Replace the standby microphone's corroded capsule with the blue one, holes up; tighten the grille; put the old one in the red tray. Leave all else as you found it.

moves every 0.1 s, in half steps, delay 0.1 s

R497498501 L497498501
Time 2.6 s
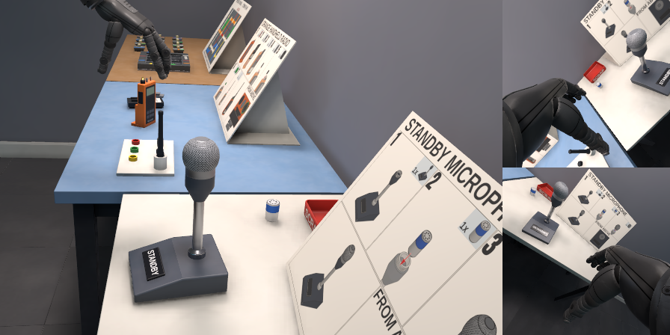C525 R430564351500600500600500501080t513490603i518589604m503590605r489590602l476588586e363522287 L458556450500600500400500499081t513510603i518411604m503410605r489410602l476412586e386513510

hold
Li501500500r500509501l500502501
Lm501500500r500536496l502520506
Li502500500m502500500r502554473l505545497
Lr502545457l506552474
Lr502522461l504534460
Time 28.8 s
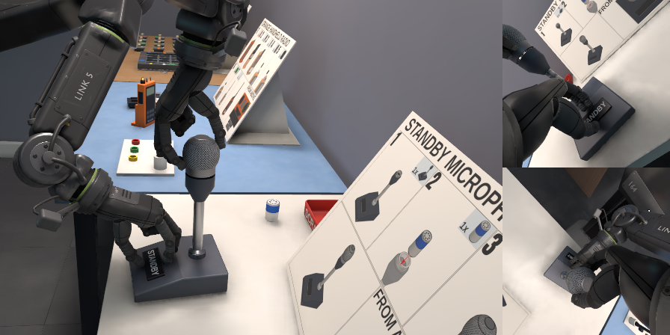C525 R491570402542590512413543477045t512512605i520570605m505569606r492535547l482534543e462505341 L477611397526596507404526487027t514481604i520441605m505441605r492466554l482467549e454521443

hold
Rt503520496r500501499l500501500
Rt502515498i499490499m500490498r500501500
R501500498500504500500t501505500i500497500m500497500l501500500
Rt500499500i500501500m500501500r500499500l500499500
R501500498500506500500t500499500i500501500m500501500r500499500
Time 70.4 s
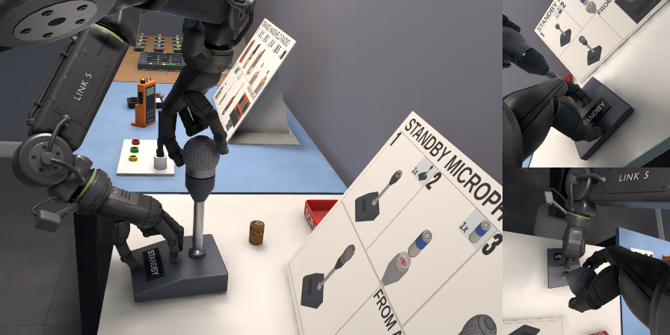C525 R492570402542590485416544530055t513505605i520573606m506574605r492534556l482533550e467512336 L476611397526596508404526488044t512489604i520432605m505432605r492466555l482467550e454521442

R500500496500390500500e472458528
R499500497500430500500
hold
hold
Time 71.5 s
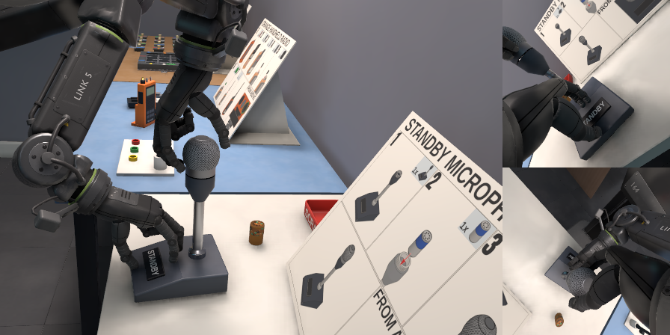C525 R492570402542590512413544476051t513507605i520571606m506572606r492534556l482533550e463505341 L476611397525596508404526488044t513489604i520432605m505432605r492466555l482467550e454521442

Rt500509499i499497499m500495498r500500498l500500498
Rt501517498i499493500m500491498l501500498 Lm500500502
R500500500500504500500t501517498i499492500r500500497e496496505
R499500502500526500500t501520496i499487499m500486497l501501498e493492508 Li501500500
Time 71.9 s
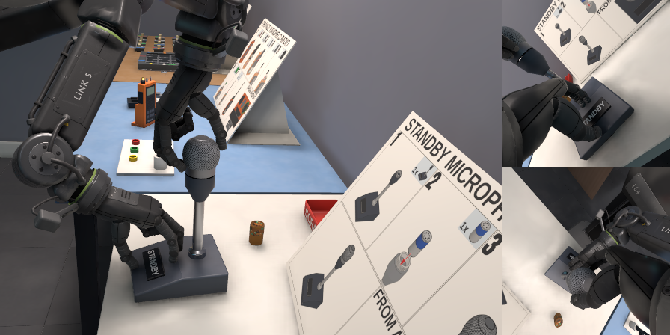C525 R492570402542590512414544475046t513511605i520570605m505571605r492534554l482533548e463505340 L476611397525596508404526488044t513489604i520432605m505432605r492466555l482467550e454521442

R499500504500556500500r500500498 Li501500500
R500500506500594500500t502520496r500500498l500500498e500500500
R501498509500626500500r500500498l500500498e511514489
R503498510500648500500m499486497r500500498e516520481
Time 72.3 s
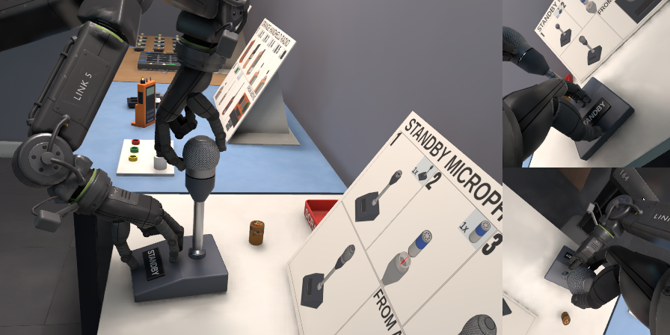C525 R492571402544590502410544496045t512512604i520569606m506570605r492534552l482534546e462504341 L476611397526596508404527488044t513489604i520433605m505432605r492466555l482467550e454521442

R505498509500658500500e517522474 Lt501500500m500499501
R508498507502660501500r500500498l500501498e513516473
R509498506502662501500e509512471
R509498504502662501500e504504474 Li499500500
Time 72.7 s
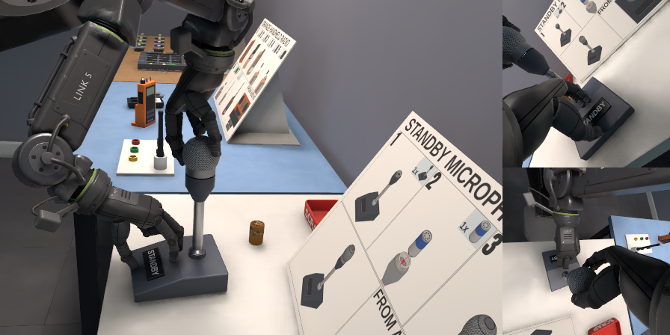C525 R492571402532589468436545562045t512513604i520570606m505570605r492534550l482534544e464507338 L476611397526596508404527488044t513489604i520432605m506432605r492466555l482467550e454521442

R510498502503662499500e499498476 Lt500500501m499499501
R511498500503662499500i499487498r500501499e493488480
R512498496503662499500e486480486
R511498494503662499500e485478490
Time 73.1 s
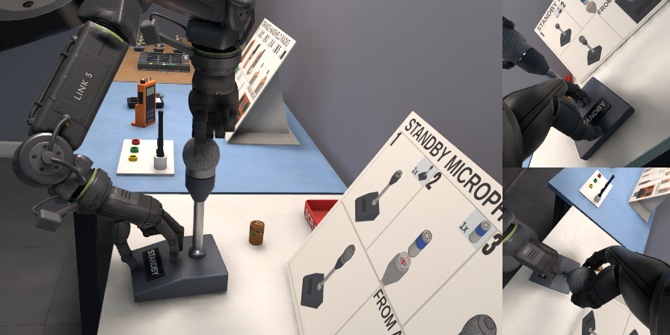C525 R492571402496589455507545589045t513513604i520570606m505570605r492534548l482535543e464507335 L476611397525596508404526488044t513489605i520432605m505432605r492466555l482467550e454521442

R509498493501662498500e486480492 Lt500501500
R506498490501662498500e486482497
R504498489501662498500e483480504
R503498488501662498500e484482507 Li501500500
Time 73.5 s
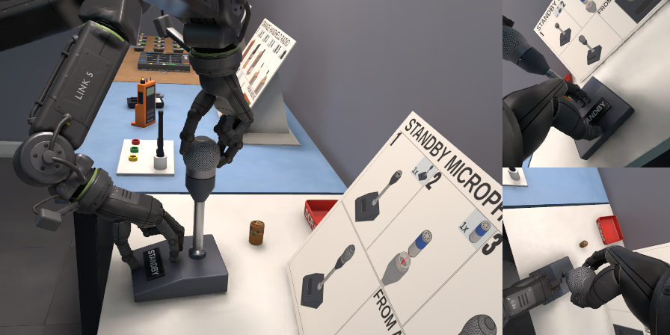C525 R492571402463589474573545552045t514512604i520570605m505570605r492535548l482535543e462503334 L477611397525597508404526488044t513489605i520433605m505432605r492466555l482467550e454521442

R501498487499662497500e483478517 Lt500501499
R498498488499662497500e478474528
R496498490497662497500e472468538
R493498491498662499500e474474539
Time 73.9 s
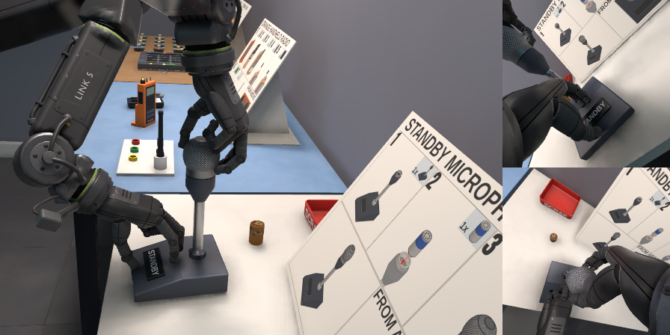C525 R492571402457589512586545477045t514512604i520569605m505569605r492535548l482535543e459500336 L477611397525596508404526488044t513489604i520433605m505432605r492466555l482467550e454521442

R491498490498658499500t499520496r500501499e482484536 Li500499500
R492498493498638499500e488492530
R493498495496610499500e490494526 Lt500500501
R494498498498570499500e492496520
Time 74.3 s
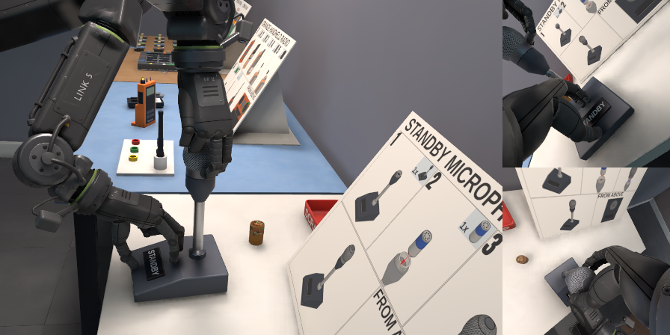C525 R492571402480589540539545420045t514512604i520569605m505569605r492535547l482535543e455497341 L477611397526596508404526488044t513489604i520433605m505432605r492466555l482467550e454521442

R496498499498536499500
hold
Lm500500502
Li500500501
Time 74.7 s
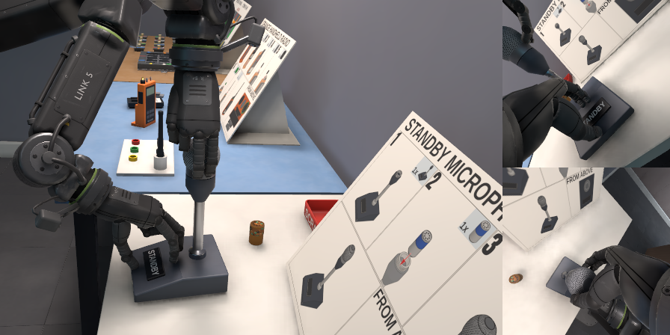C525 R492571402493590544513544411045t513511604i520569605m505569605r492536547l482535543e454496343 L477611397525596508404526488044t513489605i520432605m505432605r492466555l482467550e454521442

hold
Rt499516497i499492499m500491498
Rt500505500i500497500m500497500
R498498499500496500500t500499500i500501500m500501500 Lt500500499i500500499m500499501
R498498499500494500500t500499500m500501500
R498498499500492500500t500499500i500502500m500502500
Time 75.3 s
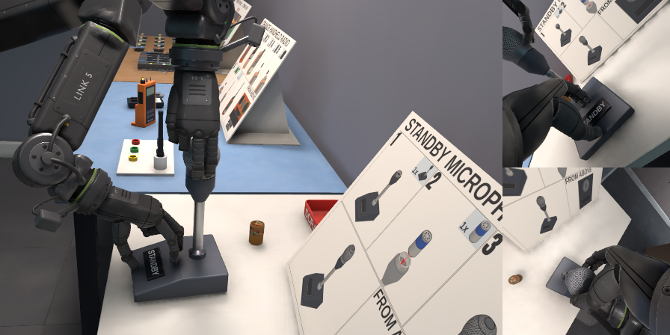C525 R492571402494590544513544411047t513510604i521570605m505570606r492536547l482535543e454496343 L477611397526596508404527488044t513489605i520432606m505432606r492466555l482467550e454521442

R500498500498476499500t500498500i500502500m500502500
R502498501500454500500t500496500i500504500m500504500
R505500504500416500500m500503500
R507500505500384500500t499497500i500501500m500501500r500500503l500500502e523520468
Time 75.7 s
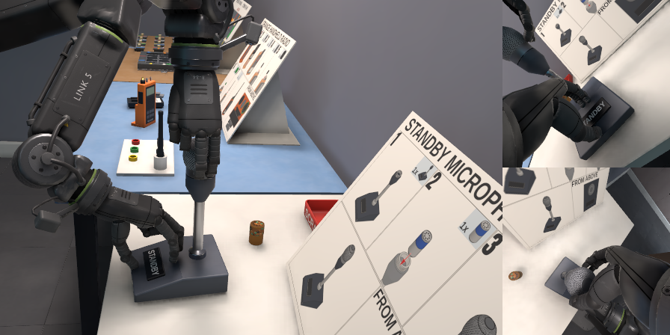C525 R492571401489590542523544413052t514508604i521572605m505572606r492536547l482535543e455496342 L477611397526596508404527488044t513489604i520432605m505432605r492466555l482467550e454521442

R507500505500360500500t499499500r500499503l500499503e527526464
R506500507500350500500r500498506l500500504e528530462
R503500508500346500500i499499500r500500504l500499503e531536461
R501500509501346498500r500500503l500500502
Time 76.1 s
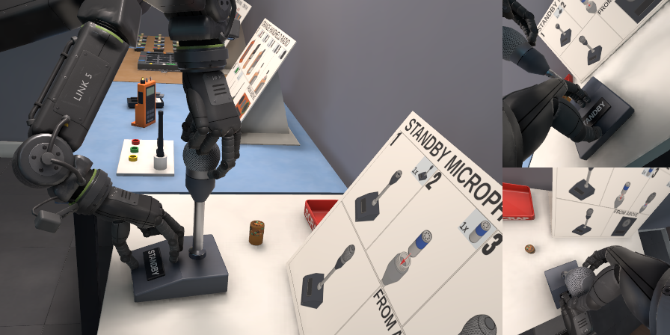C525 R492571402464590526572544447056t513505604i521574605m505574606r492534550l482534546e459500337 L477611397526596508404527488045t513489604i520432605m505432605r492466555l482467550e454521442

R499500508501346498500r500500502 Lt500500501
R498500510501346498500r500499502l500500501e534550473
R497500507500346500500r500500502l500500501e532550480
R495500507500344500500r500500501l501499502e523536492 Lm500500501
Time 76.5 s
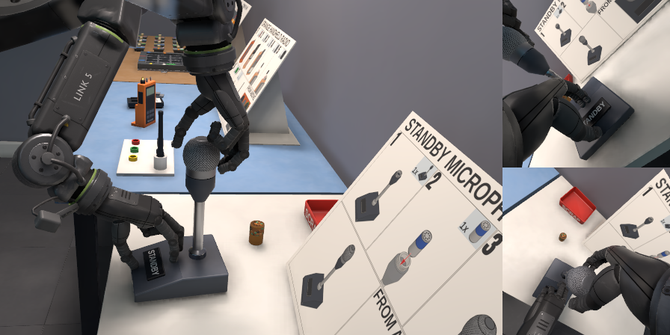C525 R492571402457590491588544519056t513505604i520573605m505574606r492534554l482534548e464507332 L477611397526596508404526488044t513489605i520432605m505432605r492466555l482467550e454521442

R493500506502344501500e520534497
R493500506502344501500e515524506
R492500503502346501500e510516513
R490500503500346500500e503506519
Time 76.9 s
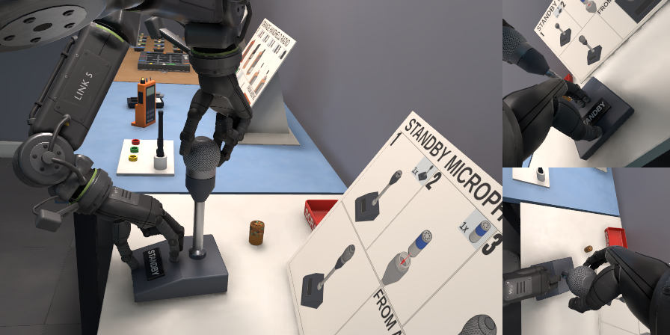C525 R492571402478590462544544578056t513505604i520574605m505574606r492534555l482533550e467512331 L477611397525596508404526488044t513489605i520432605m505432605r492466555l482467550e454521442

R489500500500344500500e502502522
R490498498500344500500e496492526
R493498497500344500500e499498523
R493498495500344500500e497496525
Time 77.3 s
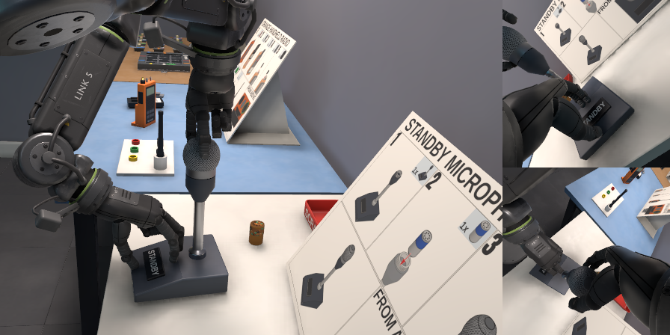C525 R492571402514590458471544585056t513505604i520573605m505574606r492534555l482533550e468513333 L477611397525596508404526488044t513489605i520432605m505432605r492466555l482467550e454521442

R496500494500344500500e495492524
R496500494499348502500e489484523
R496500494499368502500e484474524
R498500495499396502500e480472522 Lt500500499
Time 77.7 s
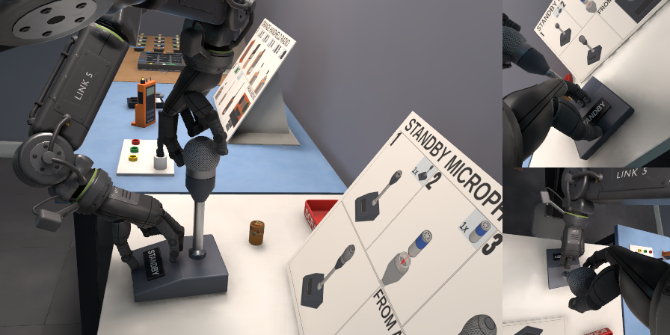C525 R492570402541590483417544534056t513505604i520573605m505574606r492534555l482533550e467511337 L477611397525596508404526488044t513489605i520432605m505432605r492466555l482467550e454521442

R499500497500434500500
hold
R500500500500486500500
hold
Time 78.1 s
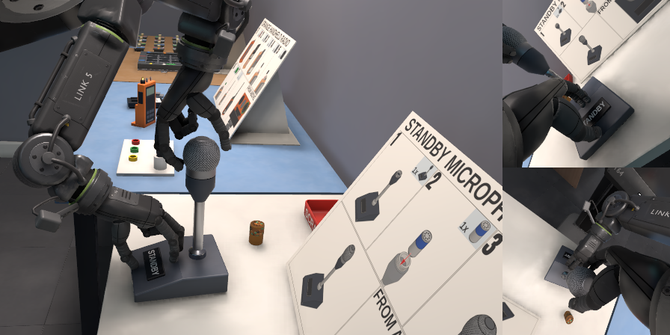C525 R492571402544590503410544494056t513505604i520573605m505574606r492534555l482533550e464508339 L477611397525596508404526488044t513489604i520432605m505432605r492466555l482467550e454521442

Lt500500501i500500501
hold
Rt500503500i500497500m500497499
R498500499500498500500t500509500i500491500m500491499
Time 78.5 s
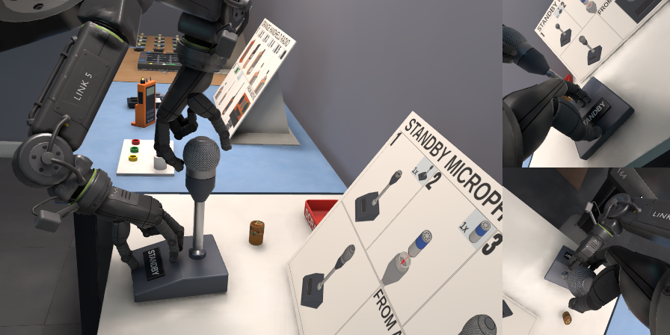C525 R492571402544590504410544492055t513505604i520573605m505574606r492534555l482533550e464508339 L476611397526596508404526488044t513489605i520432606m505432605r492466555l482467550e454521442

R500500500500496500500t500505500i500498500m500498499
Rt501518498i500491500m500492499r500500499l500500499e499496504
Rt503534491i499483498m500484496r500500497l500500498
Rt504545483i498475495m499477493
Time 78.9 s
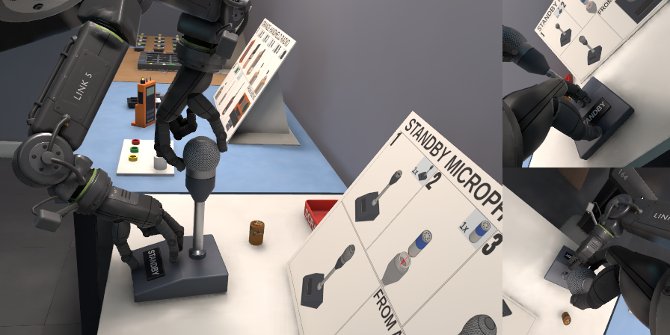C525 R492571402544590505411544491046t513511604i520570605m505570605r492534555l482533549e464508339 L476611397526596508404526488044t513489605i520432606m505432605r492466555l482467550e454521442

R498500499500504500500t504543483l500500498 Lt500501500
R497500501500526500500t505545480i498472492m500474491r499500498l500500498
R499500504500554500500r499500498e494492504 Li500500499
R500500506500590500500i498472493m500474492r500500498l501501498
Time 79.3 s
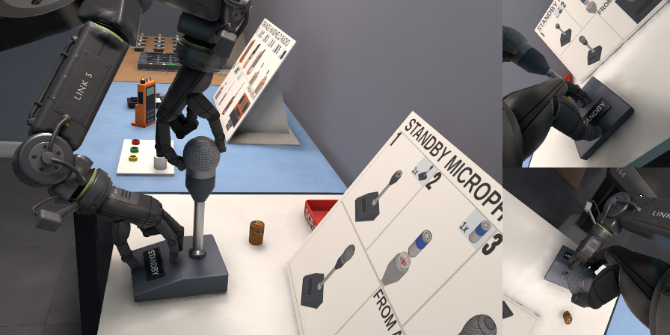C525 R492571402544590502410544497044t512512604i521568605m505569605r492534552l482533547e464507339 L477611397526596508404526488044t513489605i520433606m505432605r492466555l482467550e454521442

R502500507500620500500i496474493m499475492r500500498e500502494
R504500506500642500500t507542483i496476494m499477493r500500498l500501498e509510484 Lm500501501
R506500507500650500500t507538486i497478495m499479494r500500498l500500498e511512478
R509500506500654500500t506535488i498479496m499480495r500501498l500500498e510512476
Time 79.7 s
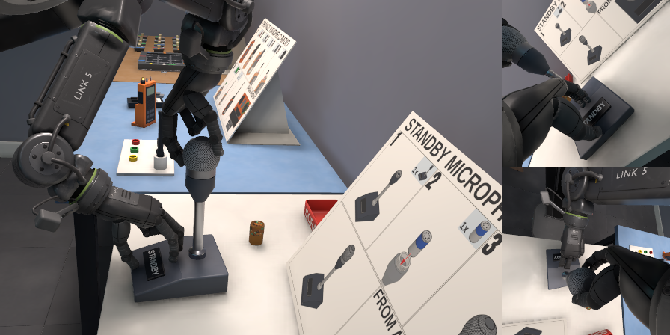C525 R491571402536590475426544550044t511512604i520568605m505569605r492534549l482534545e463506339 L477611397525596508404526488044t513489605i520433605m505432605r492466555l482467550e454521442

R509498504502654501500t506534489i498480496m499481495l500501499e506508474
R510498502503654499500t505533490e501502475
R509498499503654499500t505534489i497478496m500480495r500501499e495492479 Lt499501500
R510500497503656499500t505537487i497477495m500479494e489482485
